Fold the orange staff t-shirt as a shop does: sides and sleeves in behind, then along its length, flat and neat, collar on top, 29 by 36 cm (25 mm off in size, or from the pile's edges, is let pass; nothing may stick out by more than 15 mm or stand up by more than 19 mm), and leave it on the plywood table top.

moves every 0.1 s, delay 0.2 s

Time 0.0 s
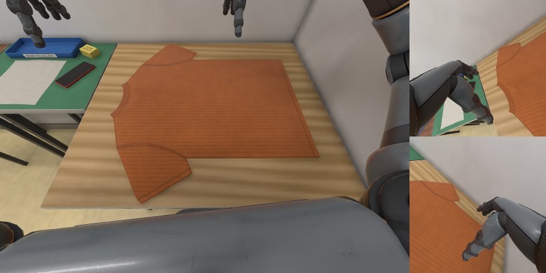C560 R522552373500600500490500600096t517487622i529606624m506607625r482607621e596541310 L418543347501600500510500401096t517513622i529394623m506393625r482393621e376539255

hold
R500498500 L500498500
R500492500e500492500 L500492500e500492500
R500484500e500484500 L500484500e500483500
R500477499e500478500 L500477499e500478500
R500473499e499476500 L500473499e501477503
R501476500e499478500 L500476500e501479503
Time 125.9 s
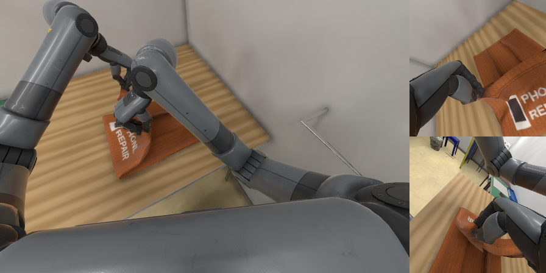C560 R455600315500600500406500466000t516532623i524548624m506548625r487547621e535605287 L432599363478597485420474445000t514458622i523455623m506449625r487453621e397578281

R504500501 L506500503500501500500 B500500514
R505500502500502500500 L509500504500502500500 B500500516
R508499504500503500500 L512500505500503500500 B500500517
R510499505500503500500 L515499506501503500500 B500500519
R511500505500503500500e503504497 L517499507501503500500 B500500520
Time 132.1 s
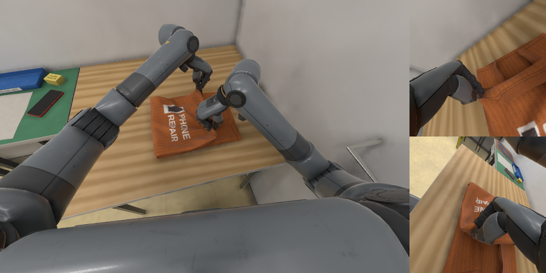C560 R508618330514599499401514506000t516532623i524548624m506548625r487547621e584607279 L497618383490599496409489461000t514458622i523455623m506449625r487453621e436580302

Re483512492
Re477514489
Re477513489
hold
hold
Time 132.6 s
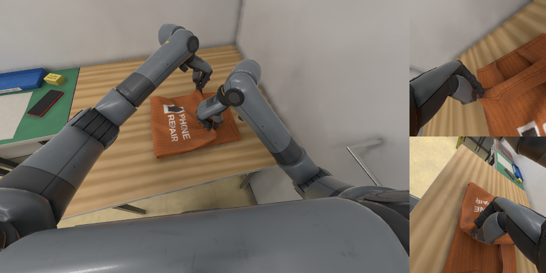C560 R508618330514599499401514506000t516532623i524548624m506548625r487547621e578611276 L497618383490599496409489461000t514458622i523455623m506449625r487453621e436580302

hold
hold
hold
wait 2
R502501500500501500500 L503501500
R504503501e507498499 L505503501501500499500
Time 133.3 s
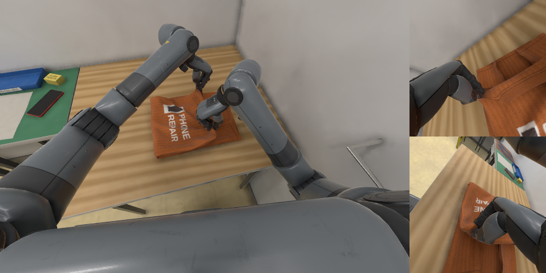C560 R508618330514599499401514506000t516532623i524548624m506548625r487547621e575613275 L497618383490599496409489461000t514458622i523455623m506449625r487453621e436580302

R505504501500501500500e512496500 L507504502
R506504501500502500500e512496500 L508504502501499499500
R506505501 L509504502
R506505501500501500500 L509506502501500498500
R507505501500502500500 L510505502501500498500
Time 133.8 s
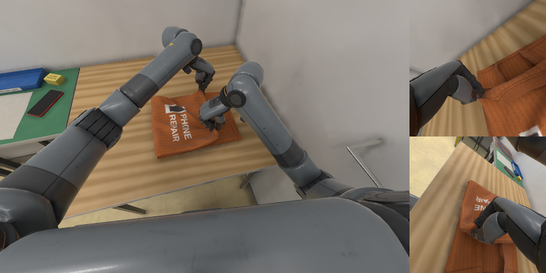C560 R510620331514599499401514508000t516532623i524548624m506548625r487547621e579612275 L501620384492600497409491460000t514458622i523455623m506449625r487453621e437580302

R508505501500502500500 L510505502
R508505501500502500500 L510505503501499498500
R507505501 L510505503
R506505501500501500500 L509505503501500499500
R505505501500502499500 L508504502501500499500
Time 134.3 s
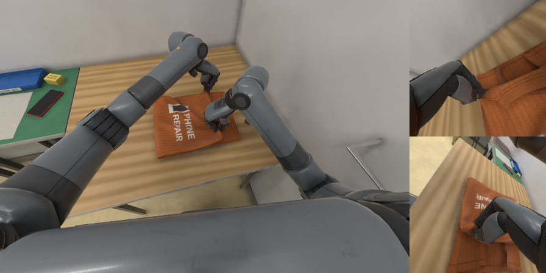C560 R514623331514599499402514511000t516532623i524548624m506548625r487547621e582612272 L506623385495600498409494459000t514458622i523455623m506449625r487453621e441581302

R505504501 L507504501
R504503501500501500500 L506503501501500499500
R503502500 L503502501
hold
L500500500
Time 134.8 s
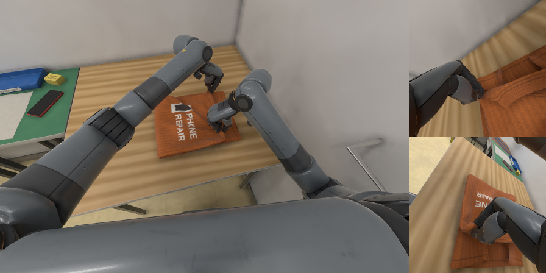C560 R517625332514599498402514513000t516532623i524548624m506548625r487547621e583612270 L510625386496600499409496459000t514458622i523455623m506449625r487453621e445580303

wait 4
R500500500 L502501501500499499500
R501502500500501500500 L504502501
R501503501 L505503502501499498500
R502503500500501500500 L506503503
R502503500500502500500 L506504503501499498500
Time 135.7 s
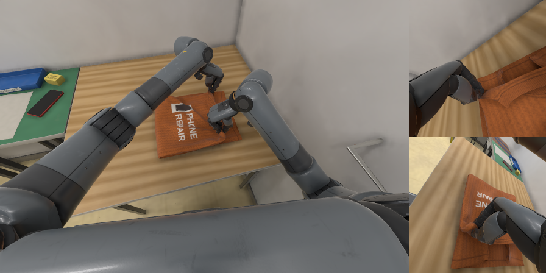C560 R517626332514599498402514514000t516532623i524548624m506548625r487547621e584612269 L511626387497600499409497458000t514458622i523455623m506449625r487453621e446581303

R502504500 L507504502501499497500
R501504500500501500500 L507505502
R501504500500501500500 L507505503501499498500
R501504500500502500500 L507504503501499498500
R501504500 L506504502501499498500
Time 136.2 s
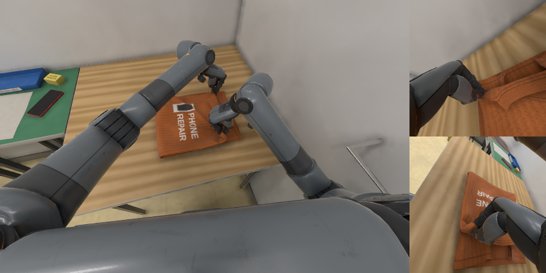C560 R518628332514599498402514516000t516532623i524548624m506548625r487547621e584612268 L515628388501600500410501457000t514458622i523455623m506449625r487453621e449581302

R501503500500501500500 L506502502501499498500
R501502500 L504503502
R501501500 L502501501501500499500
hold
hold
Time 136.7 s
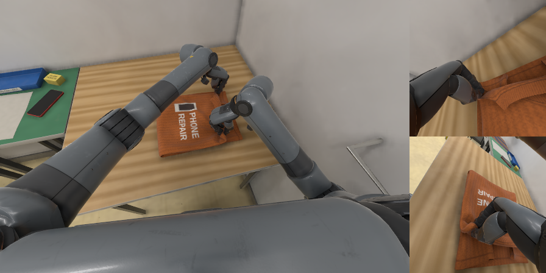C560 R519630332514599498403514518000t516532623i524548624m506548625r487547621e585613266 L518630390504600502411505455000t514458622i523455623m506448625r487453621e451581302

hold
hold
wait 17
Rt504532487i499484492m500491495r500502500 Lt507473487i499513493m500510494r500498500
R500501500500501500500t502517494i500498498m500503498r499511501 L501501500500500499500t505489495i500499500m500499498r499490501
R501501500t501497500i502516501m500514500r498523502 Lt503511501i501484503m500489500r498480500
